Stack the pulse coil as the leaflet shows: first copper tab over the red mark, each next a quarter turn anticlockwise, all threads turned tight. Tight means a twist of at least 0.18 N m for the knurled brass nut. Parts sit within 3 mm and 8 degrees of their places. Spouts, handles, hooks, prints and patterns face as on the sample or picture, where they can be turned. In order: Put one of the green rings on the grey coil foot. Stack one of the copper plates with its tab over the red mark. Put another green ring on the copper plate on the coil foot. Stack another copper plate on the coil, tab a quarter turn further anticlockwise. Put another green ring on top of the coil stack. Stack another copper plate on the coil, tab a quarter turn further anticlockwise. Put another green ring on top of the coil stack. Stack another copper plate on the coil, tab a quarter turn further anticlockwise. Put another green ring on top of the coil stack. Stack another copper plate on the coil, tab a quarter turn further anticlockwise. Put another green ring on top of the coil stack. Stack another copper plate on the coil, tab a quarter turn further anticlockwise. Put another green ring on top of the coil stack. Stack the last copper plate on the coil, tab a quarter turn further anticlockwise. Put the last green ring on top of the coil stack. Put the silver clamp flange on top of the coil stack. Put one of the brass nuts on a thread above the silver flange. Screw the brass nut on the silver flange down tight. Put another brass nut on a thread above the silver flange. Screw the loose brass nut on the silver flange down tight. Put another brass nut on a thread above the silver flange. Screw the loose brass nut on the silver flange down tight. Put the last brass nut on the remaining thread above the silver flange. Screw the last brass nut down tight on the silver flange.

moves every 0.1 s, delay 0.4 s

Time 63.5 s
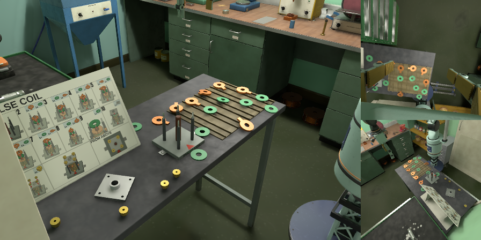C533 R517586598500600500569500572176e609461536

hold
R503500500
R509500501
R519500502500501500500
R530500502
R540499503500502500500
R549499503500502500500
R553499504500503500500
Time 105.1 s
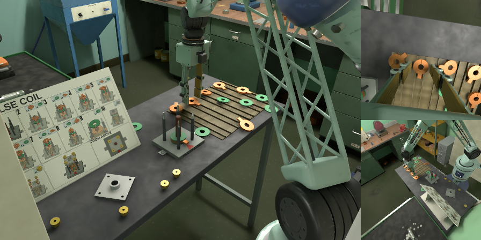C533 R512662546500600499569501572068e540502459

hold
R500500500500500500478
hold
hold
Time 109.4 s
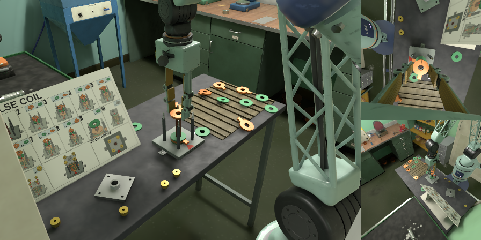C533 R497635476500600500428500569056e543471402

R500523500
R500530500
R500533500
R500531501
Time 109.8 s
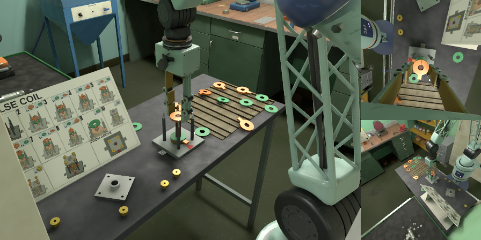C533 R497639476500600500428500569056e542472404

R500524500
R500514500
R500507500
hold
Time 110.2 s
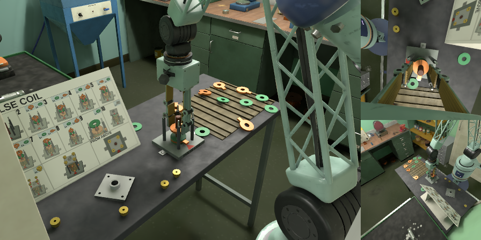C533 R497653476500600500428500569056e537475412

hold
R500500500500500500511
hold
hold
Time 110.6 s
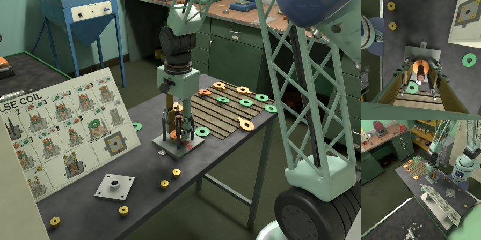C533 R497658476500600500428500569056e534478417

hold
hold
hold
R500494500500500500506
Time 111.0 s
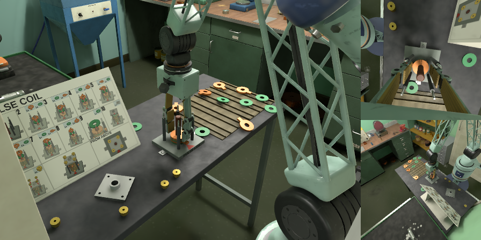C533 R497658476500600500428500569067e534478417

R500487500
R500474500
R500463500
R501454500
R503451502
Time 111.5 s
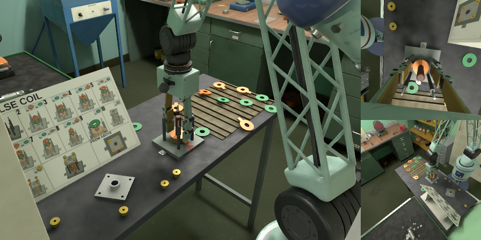C533 R497657476500600500428500569074e535478416

R510454507
R518462512
R529479519
R537497524
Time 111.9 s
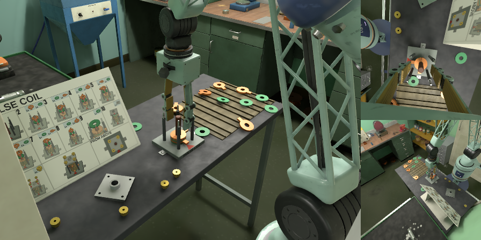C533 R497642476500600500428499569074e541473406

R539517526
R535531523
R525544517
R516550510
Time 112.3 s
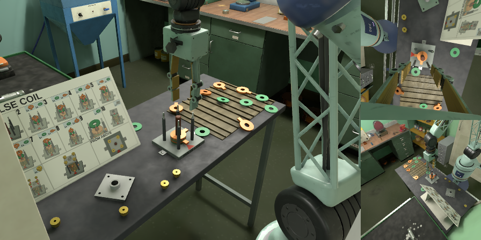C533 R504626480499600500428499569074e549469399

R507549505
R503544501
R501534500
R501525499
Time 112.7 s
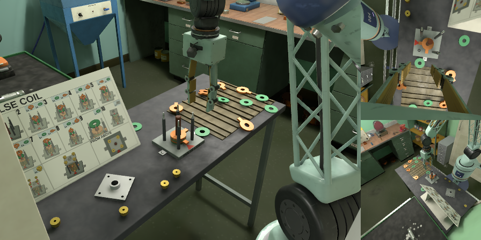C533 R519638490498600498428500569074e551472411

R500513500
R500506500
hold
hold
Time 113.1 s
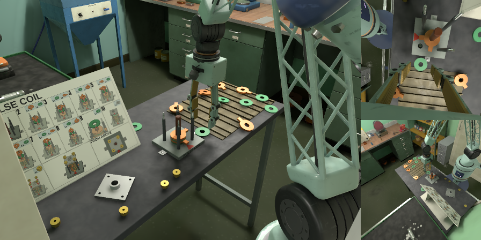C533 R520656491500600499428501569073e546478424

hold
R500502499
R500505499
R500509500
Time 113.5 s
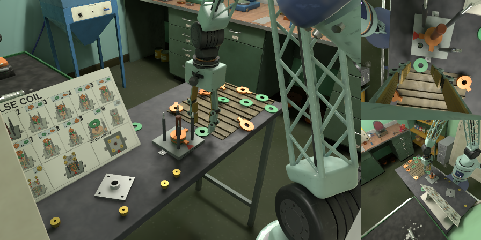C533 R521660491500600500428500569073e545480426

R500512500
R500511501
R500507500
R500503500
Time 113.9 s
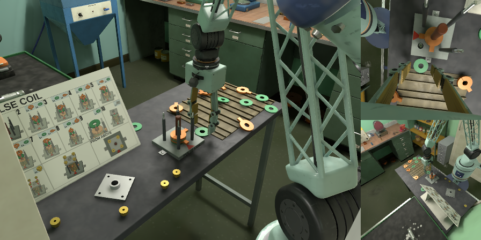C533 R521661491500600500428500569074e545480427

hold
hold
R500500500500500500472
hold
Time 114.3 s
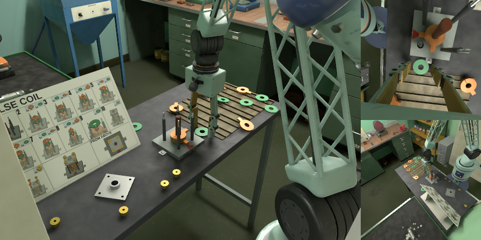C533 R521665491500600500428500569074e544482430

hold
hold
hold
hold
hold
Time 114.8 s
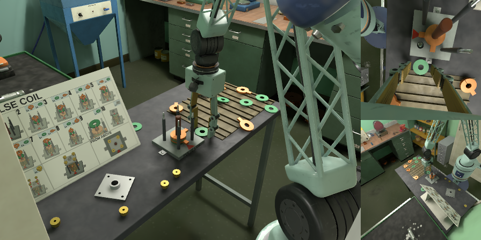C533 R521665491500600500428500569068e544482430

hold
R500499500
R500494500
R500488500
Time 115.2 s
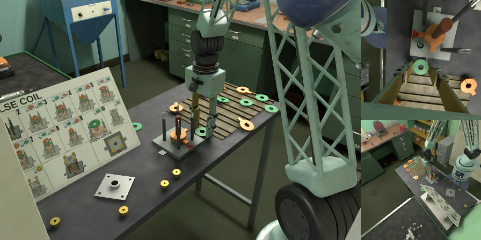C533 R521665491500600500428500569056e544482430

R500476500
R500466500
R500457499
R498454499
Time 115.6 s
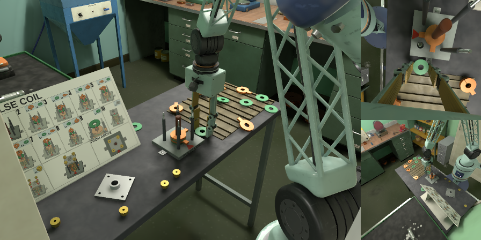C533 R521664491500600500428500569056e544482430

R493452495
R486453491
R476460484
R468471479
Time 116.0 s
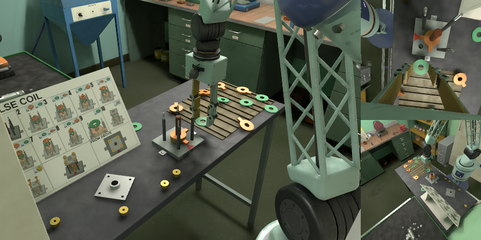C533 R520651491500600501428499569056e548476419

R462489476
R463505476
R470518481
R479521486
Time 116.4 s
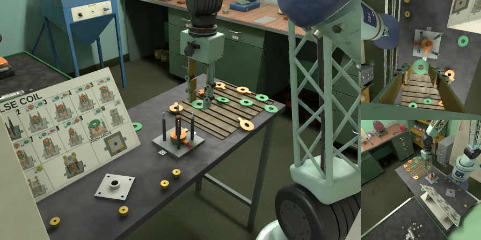C533 R515631487500600501428500569056e551470404

R488516492
R495508497499500502500
R500504499
hold
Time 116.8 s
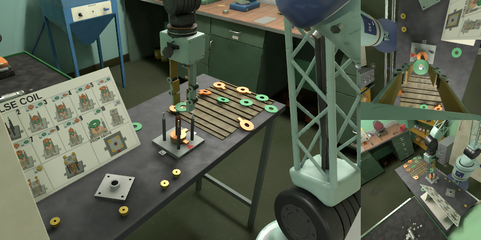C533 R500631478502600501428501569056e546470400

hold
hold
R499502500
R499504500
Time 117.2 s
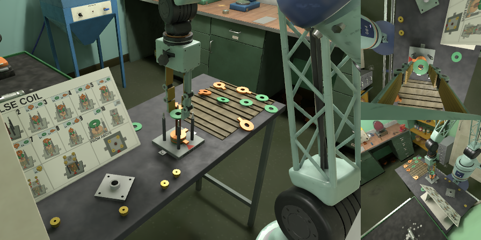C533 R497635476500600500428500569056e544471402

R500506500
R500508500
R500514500501500500500
R500520500
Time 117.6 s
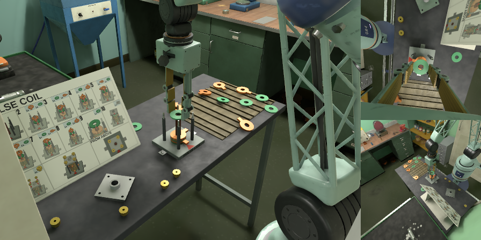C533 R497636476500600500428500569056e543471403

R500528500
R500532500
R499531500
R500523500
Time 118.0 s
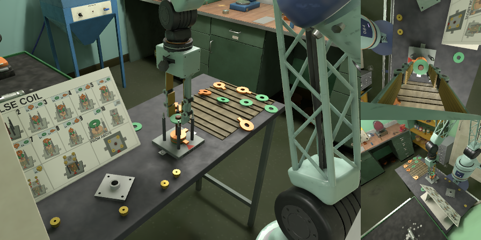C533 R497641476500600500428500569056e542472405

R500514500
R500506500
hold
hold
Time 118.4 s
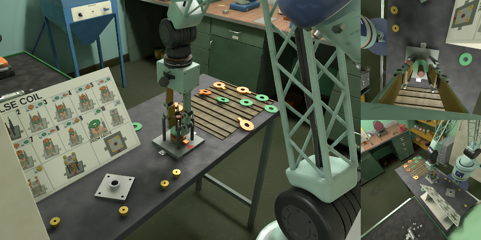C533 R497654476500600501428499569056e537476413

R500502500500500500512
hold
hold
R500501500
hold
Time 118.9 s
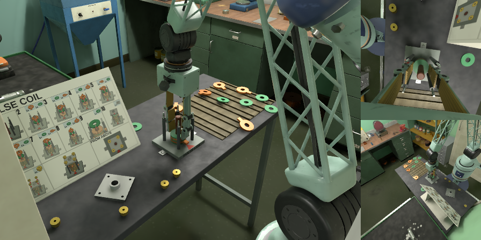C533 R497656476500600500428500569056e535477416

hold
hold
R500496500500500500524
R500491500
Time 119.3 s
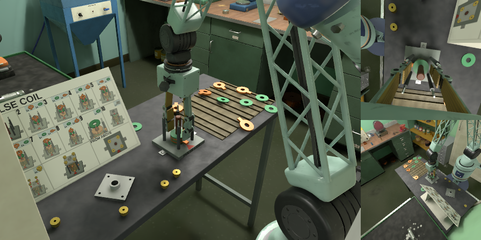C533 R497657476500600500428500569068e535477416

R500482500
R500475500
R500466501
R500462502500501500500
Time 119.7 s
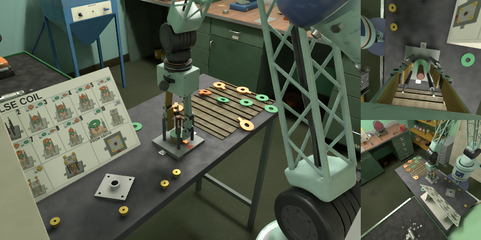C533 R497655476500600500428500569073e535477415

R500459506500503500500
R500460512499505499500
R499465521499508499500
R499472528499511500500
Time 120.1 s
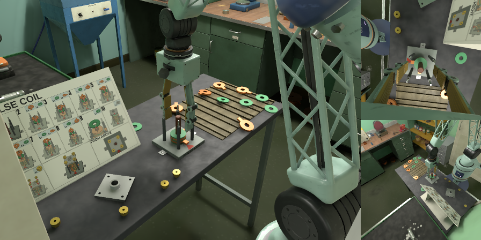C533 R497643476500600500428499569092e540474408

R499481533500513500500
R498490537500514500500
R498502539500515499500
R499511539500516499500
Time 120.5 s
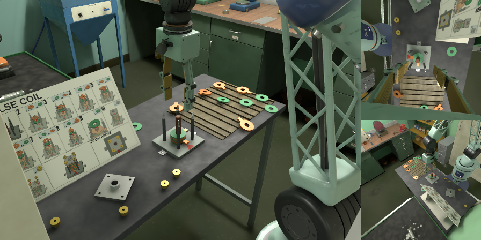C533 R497627482500600500435500576092e545470402

R498520538501516500500
R499527539502515500500
R499535539502515500500
R498540539502516500500
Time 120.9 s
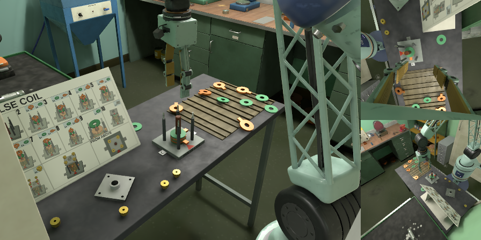C533 R496624498500600499452501588092e543473410

R499542538502516500500
R499540536502514500500
R499536531502512500500
R499530525502510500500
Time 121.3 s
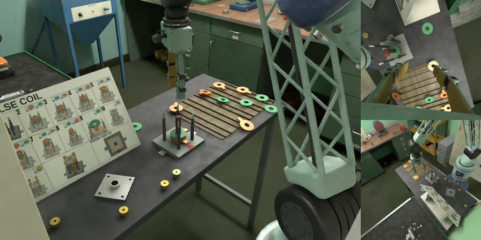C533 R496636514500600498473502596092e538481426

R499521518503507501500
R500514512502505501500
R500507505
R500504502
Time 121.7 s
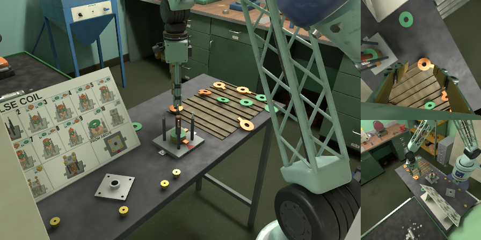C533 R495652528501600498493502600092e533493444

hold
R500501500
hold
hold
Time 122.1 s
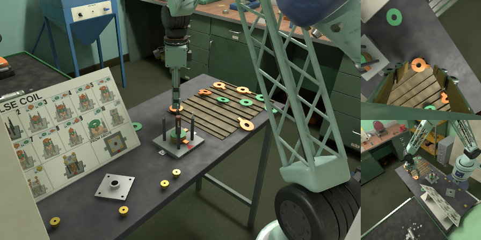C533 R495657532500600499499501600092e531497450

hold
R500503500
R500506499
R500510499
R500513500
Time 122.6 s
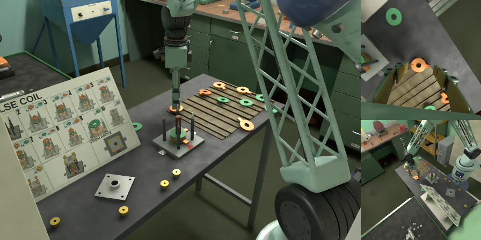C533 R495657532500600500499500600092e531497450

R500512501
R500508500
hold
R500501500
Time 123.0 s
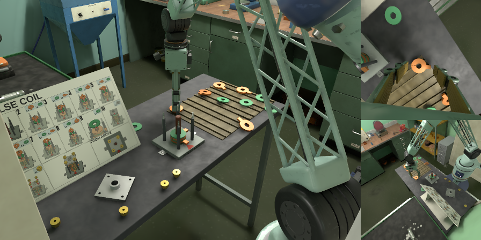C533 R495660532500600500499500600092e531498451

hold
hold
R500500500500500500472
hold
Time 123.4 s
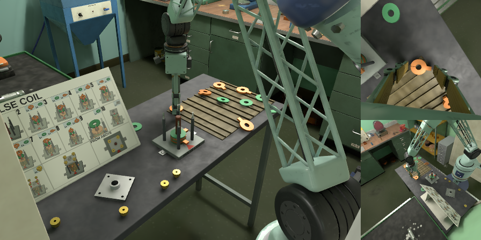C533 R495663532500600500499500600092e530499452

hold
hold
hold
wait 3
R500498500
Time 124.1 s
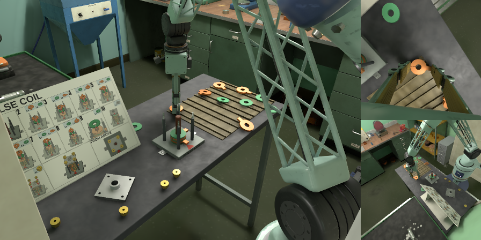C533 R495663532500600500499500600075e530499452

R500494500
R500486497501498500500
R500477492500496500500
R500468484500494500500
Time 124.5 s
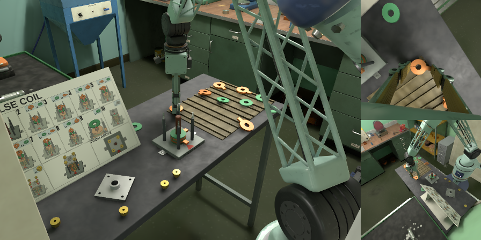C533 R495663532500600500499500600074e530499452

R500462478500491500500
R501459471500489499500
R501459467499487499500
R500461463498485499500
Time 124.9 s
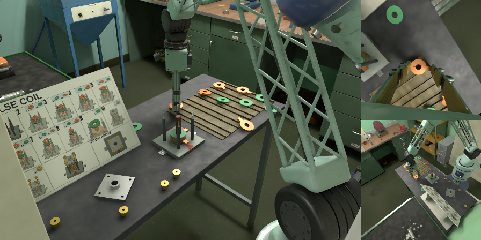C533 R495658531500600500496500600074e531496449

R500466463498484500500
R501476463498485500500
R501485463498485500500
R500492463498484499500
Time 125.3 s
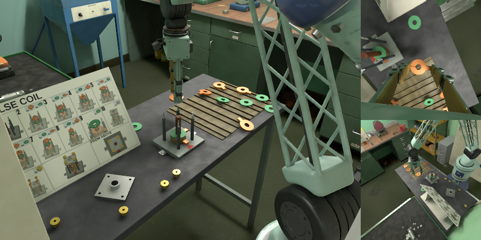C533 R495641519500600502480498598074e536485433

R501497463498484499500
R501500463498485500500
R501501463498485500500
R501503467499486500500
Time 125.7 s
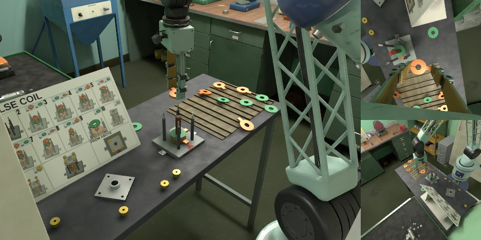C533 R495630503499600502459498591074e540476417

R500508472499489500500
R500511479498492500500
R500512486498494500500
R500509492
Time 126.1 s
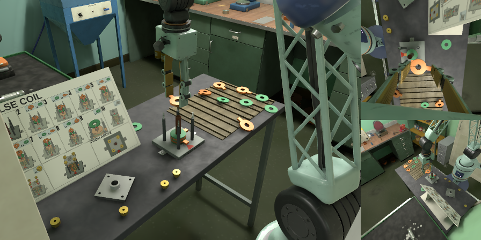C533 R496630487500600502439498579074e543472406

R500505497499499500500
hold
hold
R500500500
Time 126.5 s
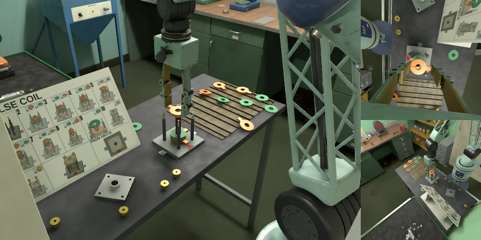C533 R496634478500600501428499570074e543471402

hold
hold
hold
R500501501
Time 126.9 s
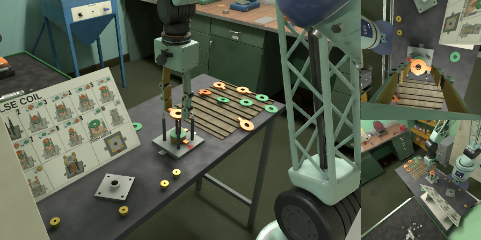C533 R496635477500600500428500569074e543471403

R500502501
R500505501
R500507500
R500513500
R500519500
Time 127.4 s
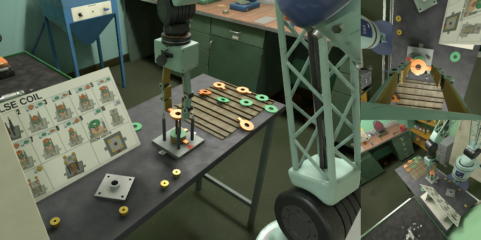C533 R496636477500600500428500569074e542471403

R500526500
R500530500
R500528500
R500521500
